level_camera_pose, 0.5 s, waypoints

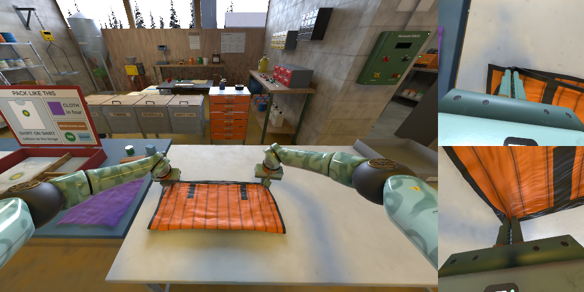R 217 553 476, 1 98 18, -99 -2 14, 4. L -226 551 483, 0 92 40, 100 0 0, 4. Base. Head 0 35. Camera 581, 0 57 82, 100 0 0
R554638369501598518401498514004 L443638371500592540600500500004 B500500500 E500500

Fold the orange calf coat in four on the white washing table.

R554638369501598518401498514025 L443638371499592540600500501025 E500501
